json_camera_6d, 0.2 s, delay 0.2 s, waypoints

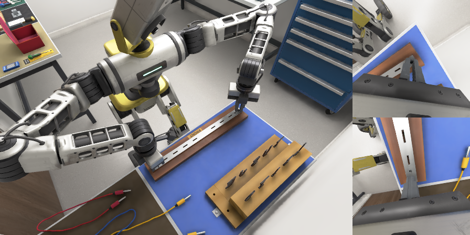R -83 167 710, 7 60 79, 62 60 -51, 0. L 262 -38 837, 7 61 79, 97 14 -19, 8. Base. Camera 1439, -7 -60 -79
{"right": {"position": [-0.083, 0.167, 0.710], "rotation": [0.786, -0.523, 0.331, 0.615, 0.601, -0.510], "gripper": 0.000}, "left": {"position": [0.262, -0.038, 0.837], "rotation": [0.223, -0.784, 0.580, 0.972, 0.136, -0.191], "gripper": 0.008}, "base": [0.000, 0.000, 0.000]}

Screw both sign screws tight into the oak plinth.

{"right": {"position": [-0.083, 0.167, 0.710], "rotation": [0.780, -0.530, 0.333, 0.621, 0.594, -0.511], "gripper": 0.000}, "left": {"position": [0.263, -0.038, 0.837], "rotation": [0.579, -0.672, 0.462, 0.812, 0.427, -0.397], "gripper": 0.000}, "base": [0.000, 0.000, 0.000]}
